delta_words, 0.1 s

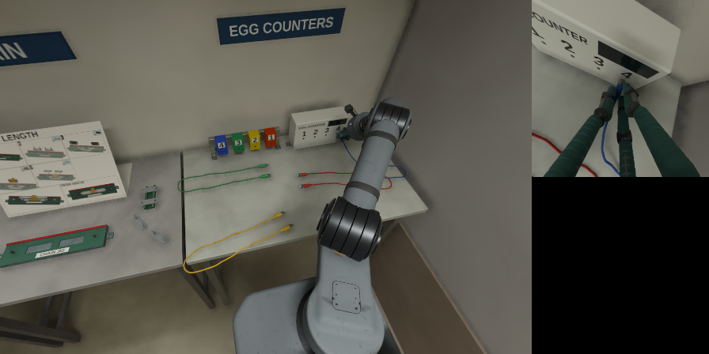R 341 733 843, -17 78 60, 19 -57 80, 17. Base. Camera 809, 0 77 63, 100 0 0

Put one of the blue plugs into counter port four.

R left 4 away 19 tipaway 2 cw 1 close 17 B500500500
